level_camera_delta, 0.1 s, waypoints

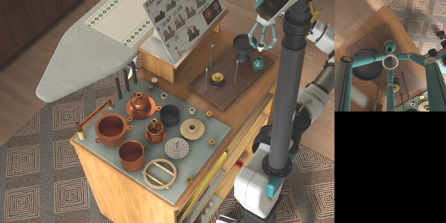R 352 1445 1375, -1 100 -2, -24 -2 -97, 32, tips 0 -21 199, 18 12 200, -20 12 199. Base. Camera 1615, -3 81 58, 100 4 0

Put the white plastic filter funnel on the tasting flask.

R503544504501499500486t500512497i481489494m518490494 B500500500
